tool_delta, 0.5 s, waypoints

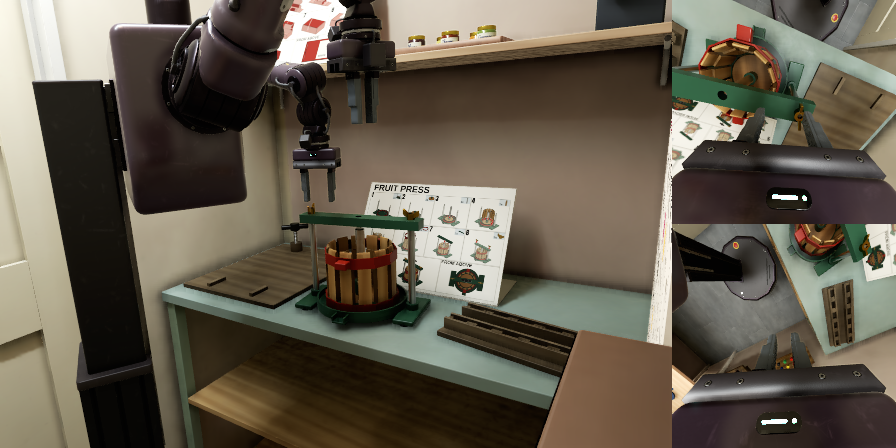R 47 13 830, 0 100 0, 84 0 55, 20. L -53 209 1170, 0 100 0, -95 0 32, 55. Base. Camera 495, -1 23 97, 100 5 0

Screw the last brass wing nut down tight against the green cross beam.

R499500500500500500500 L491528516500500500483 B500500500
